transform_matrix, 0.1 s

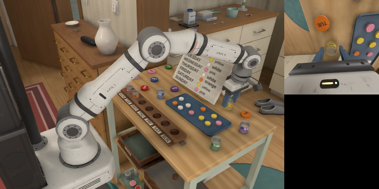R 677 -204 36, 0 17 -99, -100 0 0, 51. Base. Camera -87 -713 627, 45 71 -54, 84 -54 -2
matrix: 0.001 -1.000 0.000 0.677 -0.986 -0.001 0.169 -0.204 -0.169 0.000 -0.986 0.036; gripper: 0.051
base: 0.000 0.000 0.000

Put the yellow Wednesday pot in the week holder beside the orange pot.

matrix: 0.001 -1.000 0.000 0.677 -0.986 -0.001 0.168 -0.204 -0.168 -0.001 -0.986 0.036; gripper: 0.032
